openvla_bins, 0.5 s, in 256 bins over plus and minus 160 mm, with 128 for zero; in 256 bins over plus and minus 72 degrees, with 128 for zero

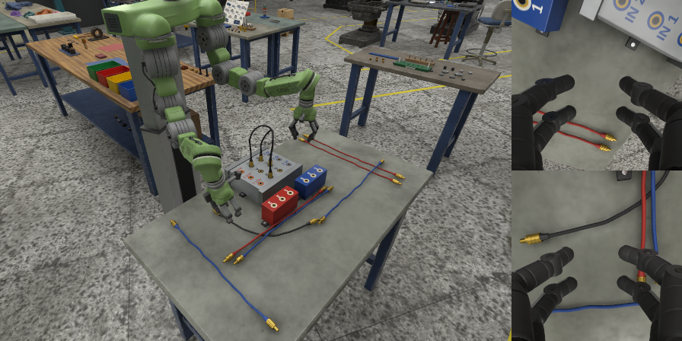R -99 143 1029, 16 70 69, 65 45 -61, 45, tips 18 -30 146, 18 30 146, -18 30 147, -18 -30 146. L 209 -152 1321, 2 78 62, -94 -20 28, 44, tips 18 30 146, 18 -30 146, -18 -30 146, -18 30 146. Base. Camera 852, -1 -80 -60

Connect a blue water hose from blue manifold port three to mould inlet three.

128 129 128 128 128 128 90 128 128 128 128 128 128 128 128 128 128 128 128 128 128 128 128 128 128 90 128 128 128 128 128 128 128 128 128 128 128 128 133 92 145
